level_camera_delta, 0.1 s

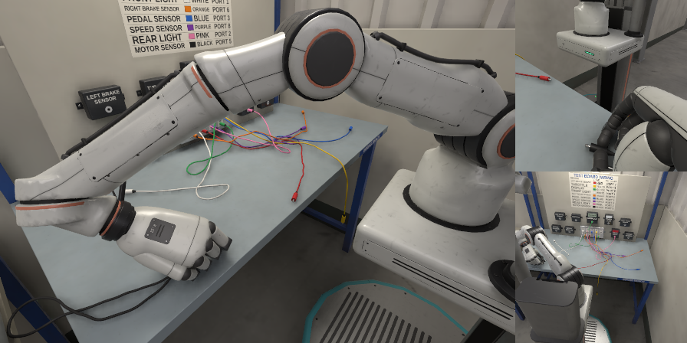R -120 423 392, 16 86 49, 95 0 -31, 0, tips 24 52 154, 26 78 156, 9 62 97, -14 57 86, -30 57 78. Base. Camera 422, -1 52 86, 100 2 0

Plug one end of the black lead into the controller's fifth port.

R500500500500500500500t502507497i501492496m500500496r500501496l500501497 B500500500
